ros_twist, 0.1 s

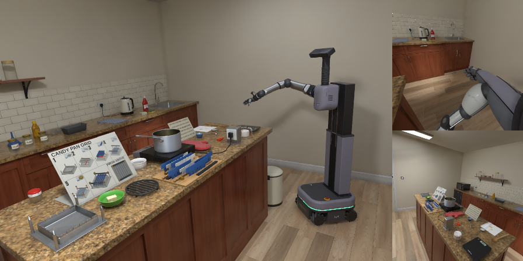R 639 -454 160, 71 6 -70, 9 -100 0, 81, tips 12 -31 89, 18 110 90, 3 111 91, -11 111 88. Base. Camera 1363 2249 657, -7 -96 -26, -99 9 -8

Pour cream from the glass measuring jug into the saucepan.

twist: {linear: {x: 0.000, y: 0.000, z: 0.000}, angular: {x: 0.00, y: 0.00, z: 0.00}}
gripper: {position: 0.081}
thumb: {thumb_x: 0.000, thumb_y: 0.000, thumb_z: 0.000}
index: {index_x: 0.000, index_y: 0.000, index_z: 0.000}
middle: {middle_x: 0.000, middle_y: 0.000, middle_z: 0.000}
ring: {ring_x: 0.000, ring_y: 0.000, ring_z: 0.000}
cmd_vel: {linear: {x: 0.183, y: 0.260}, angular: {z: -0.26}}
